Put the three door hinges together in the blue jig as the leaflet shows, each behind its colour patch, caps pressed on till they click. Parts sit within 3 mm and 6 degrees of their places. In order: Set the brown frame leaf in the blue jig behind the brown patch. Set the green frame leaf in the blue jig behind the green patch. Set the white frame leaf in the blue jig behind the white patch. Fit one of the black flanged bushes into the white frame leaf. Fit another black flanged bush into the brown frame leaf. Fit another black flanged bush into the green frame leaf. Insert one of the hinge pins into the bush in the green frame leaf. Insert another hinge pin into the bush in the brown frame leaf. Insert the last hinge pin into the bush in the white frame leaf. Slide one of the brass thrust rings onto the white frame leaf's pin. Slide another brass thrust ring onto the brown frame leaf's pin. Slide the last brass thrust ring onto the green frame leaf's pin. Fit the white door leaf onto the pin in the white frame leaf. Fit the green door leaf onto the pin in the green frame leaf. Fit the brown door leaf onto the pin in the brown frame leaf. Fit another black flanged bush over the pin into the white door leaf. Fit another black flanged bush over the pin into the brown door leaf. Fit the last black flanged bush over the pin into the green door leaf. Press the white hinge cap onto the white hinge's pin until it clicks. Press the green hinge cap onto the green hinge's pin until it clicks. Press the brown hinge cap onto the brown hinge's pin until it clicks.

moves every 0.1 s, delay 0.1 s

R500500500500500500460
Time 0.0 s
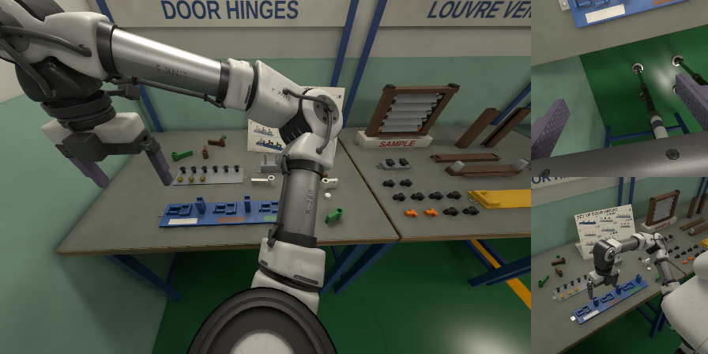C544 R437561311501600500600499505110e519536326

R501502503500503500460
R503504509500508500460
R506509519500517500500
R510514529500527500460
R513518538500536500460
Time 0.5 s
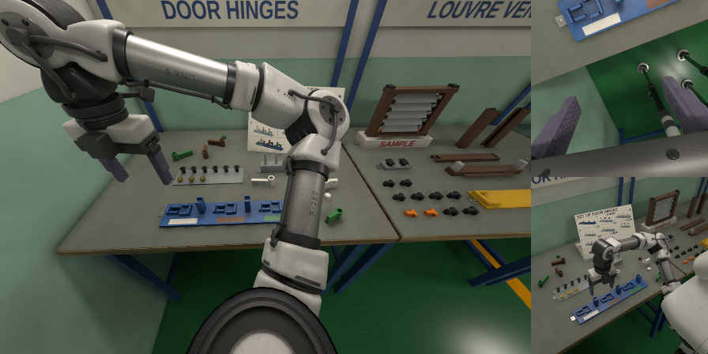C544 R439564317501600499599499486077e522536326

R515520544501541500466
R516522546501543500500
R516523546500544501500
R516523547501544501500e512504497
R516523547501544500500e507512503
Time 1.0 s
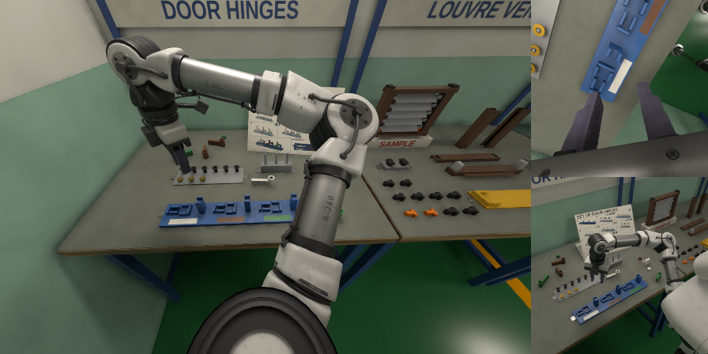C544 R447575341500600499560499420037e532537322

R516523547500544500500e505512504
R515524547500544500500
R515524547501543500500
R515524546501543500500
R516524546501544500500
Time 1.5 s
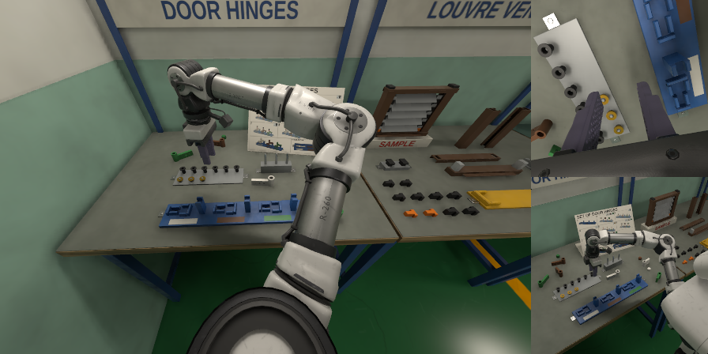C544 R456588366500600499482499402037e534541323

R515524546501544500500
R515525547501544501500
R515527547501543501500
R514527544501541500500
R512525539501537500500
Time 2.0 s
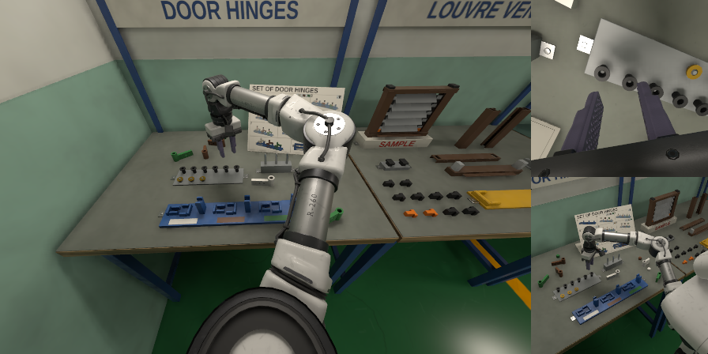C544 R465602391500600499416499446037e530546327

R508521529501528500500
R505516518500517500500
R501509509500508500500
hold
R499500500501500500500
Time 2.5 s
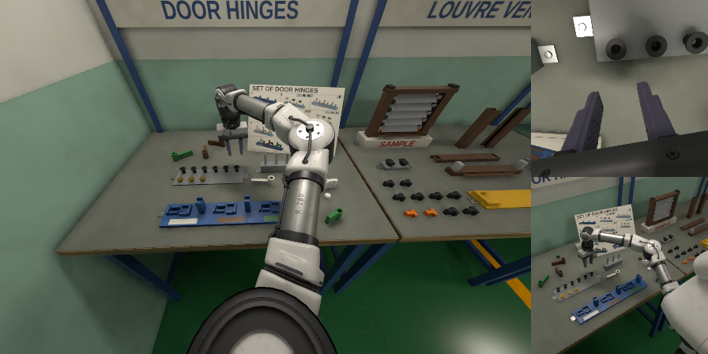C544 R468611402500600499402500481037e524552331

hold
hold
R500500500 B501502500
B504508500
B508516500
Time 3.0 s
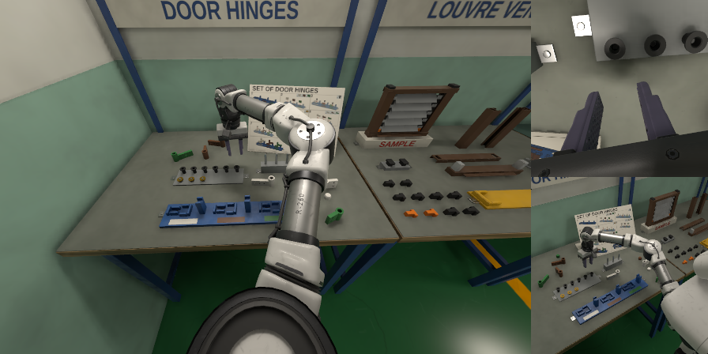C544 R468611402500600500402500481037e524552331

B512524500
B516530500
B518535499
B519538499
B520538500
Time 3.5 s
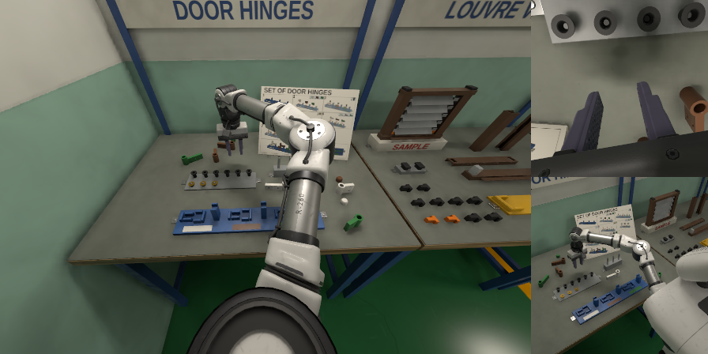C544 R468611402500600500402500481037e526552330

B519537500
B518535500
B515530499
B512524500
B509517500
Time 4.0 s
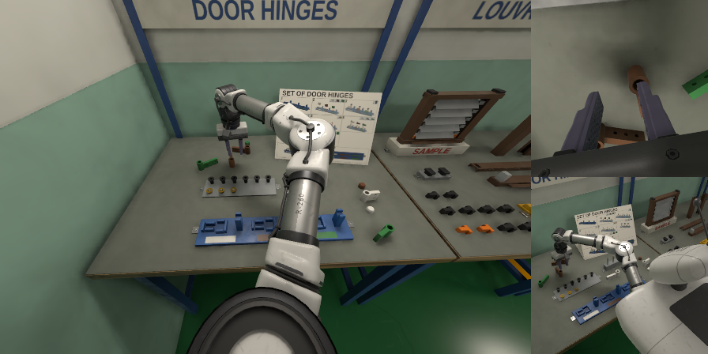C544 R468611402500600500402500481037e526552331

B505509500
hold
hold
hold
hold
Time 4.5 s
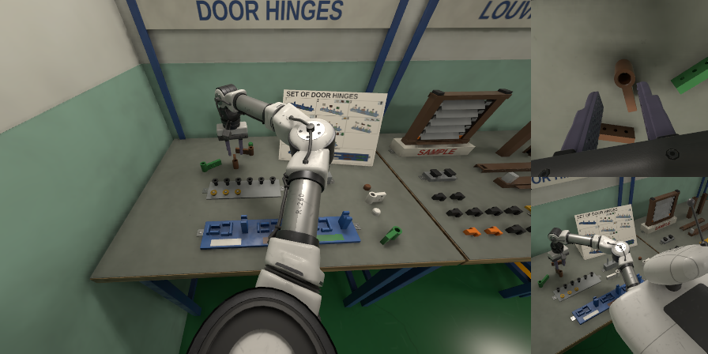C544 R468611402500600500402500481037e524552332

hold
hold
R498508498
R496516497
R496524497
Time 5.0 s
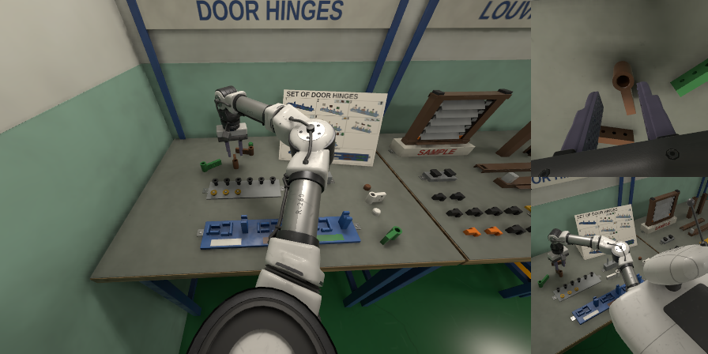C544 R467613402500600500402500481037e525552331

R498526498
R499522499
R499514500
R500507500
hold
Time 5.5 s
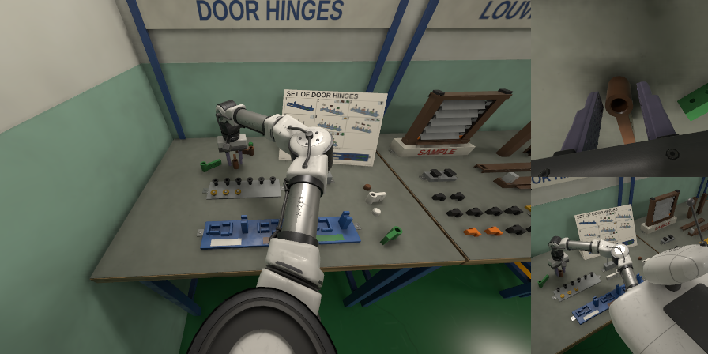C544 R466624401500600500402500481037e525557333

R500500500
R500500500500500500481
hold
hold
hold
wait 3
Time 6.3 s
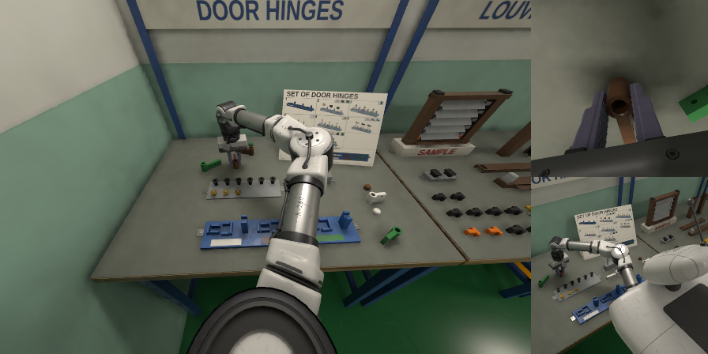C544 R467624401500600500402500481023e525557333

R500500500500500500492
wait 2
R500493499500499500500
R502485495500497500500
R510478482500491500500
R518475468500484500500
R523476457500478500500
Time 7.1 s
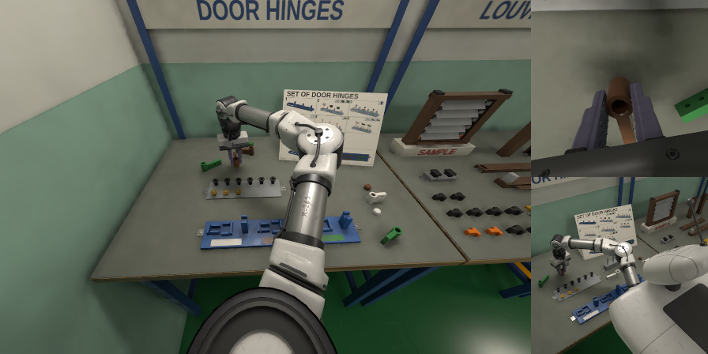C544 R469617396500600500404500471023e529554330

R525479450499474499500
R527483447499473499500e544492470
R528486447499473500500e546506470
R529488447498472500500e544508468
R529489446498472500500
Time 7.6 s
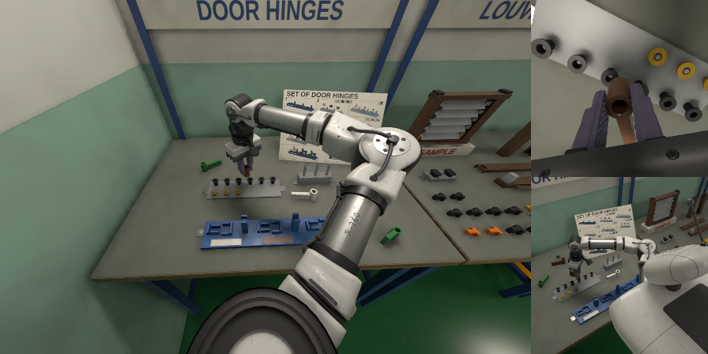C544 R483607369500600501428501430023e552548315

R528492445499472500500
R528494445499472500500
R529496446499472500500
R529499446499472500500e531508452
R527504449499473499500e528509452
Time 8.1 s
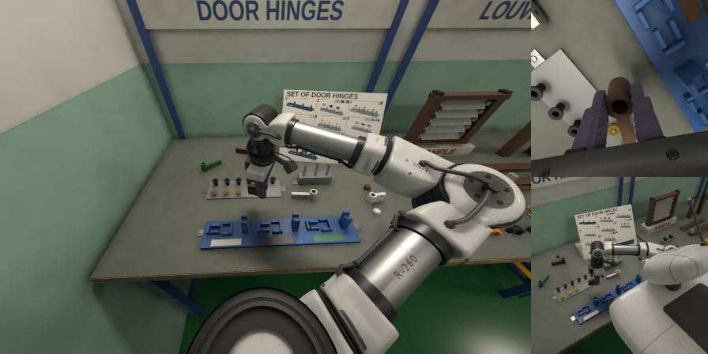C544 R499604340500600500473500404023e573551293

R524508455499476499500
R516512469499484500500
R509513483499492500500
R503509493499497500500
R501503498
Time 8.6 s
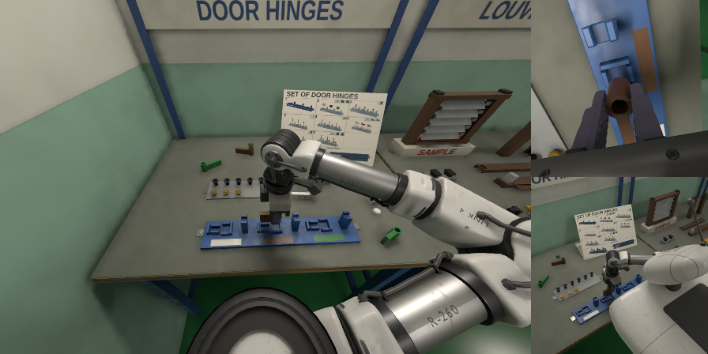C544 R508609323501600500503500400023e583557275

hold
hold
R499506502500499500500
R498512503
R499515503
R499514502
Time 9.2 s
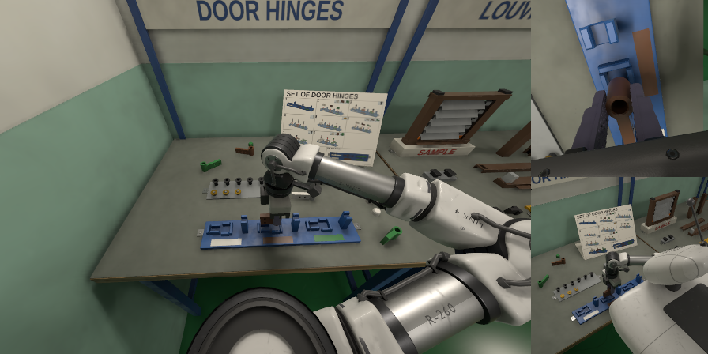C544 R507612323500600499504499400023e583559275

R499510501
R500507500
R500506500
R500506500
R500506500
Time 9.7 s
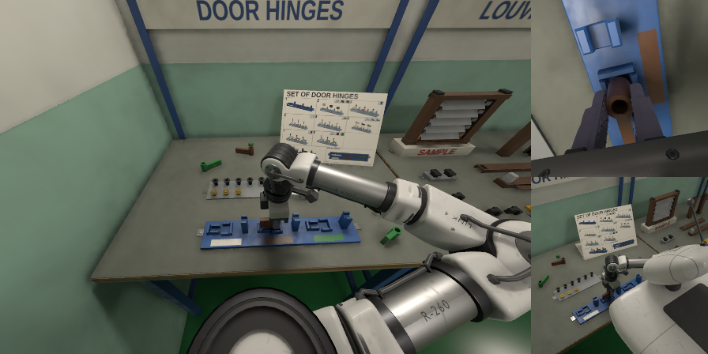C544 R507617324500600499504499400023e583562276

R500506500
R500506500
R500505500
hold
hold
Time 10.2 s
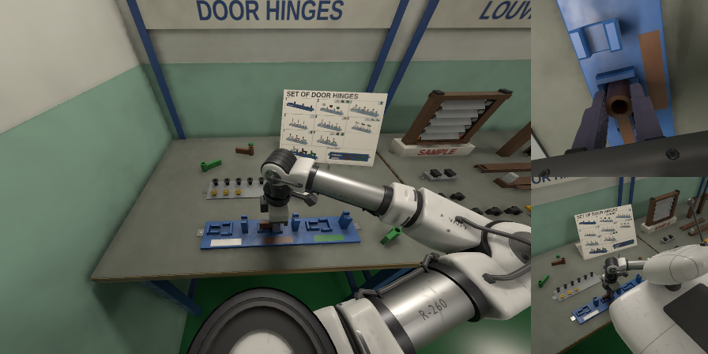C544 R507621324500600499504499400023e584563276

R500501500500500500514
hold
hold
hold
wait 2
R500498500
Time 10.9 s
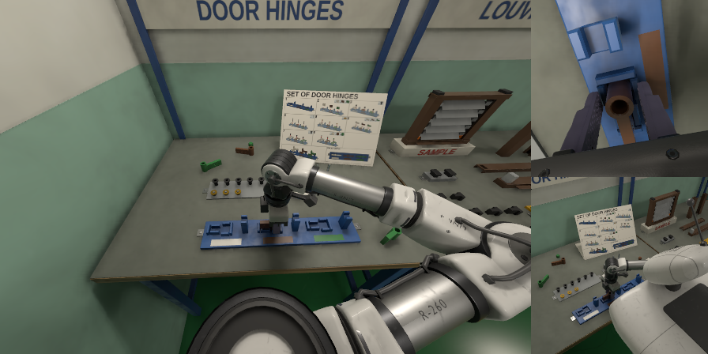C544 R507621324500600499504499400037e584563276

R500492500
R502484500
R511474499500498500500
R521466498500497500500
R535468497500495500500
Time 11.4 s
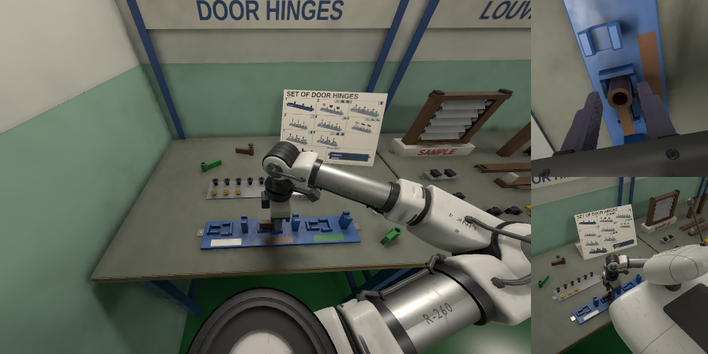C544 R509614324500600499505499400037e584561274

R547475496499493500500e508496456
R555483496499492500500e505493451
R557489496500492499500e502490450
R557494496500491499500e499491455
R558497496500491499500e500502461
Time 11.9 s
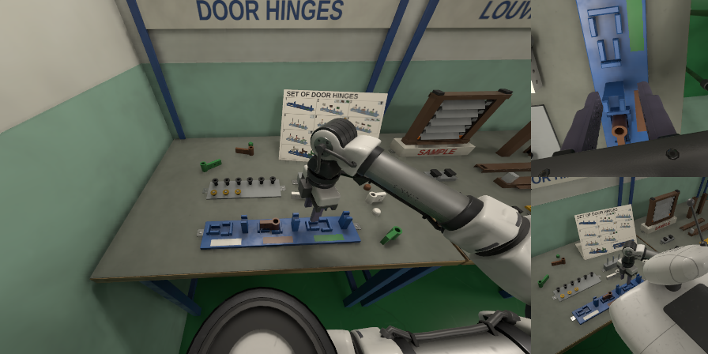C544 R534602322500600499518499402037e587557251

R558500496500492500500e498502467
R558503496500492500500e496498471
R558505496500491499500e497502477
R558506496500491499500
R557508496500492499500
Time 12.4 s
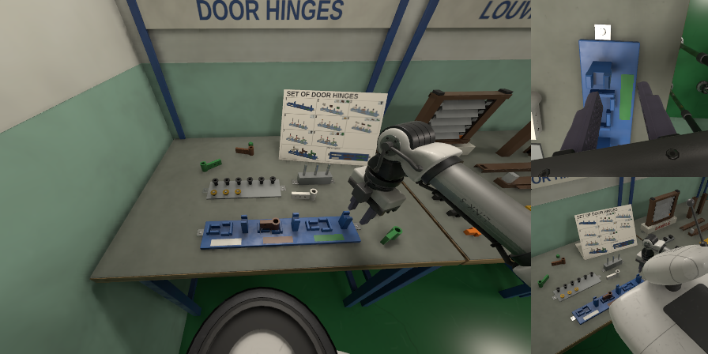C544 R565602320499600500533500406037e586557233

R556511497500492499500
R553513497500492499500
R548514497500493499500
R534513498500495499500
R519511499500497499500
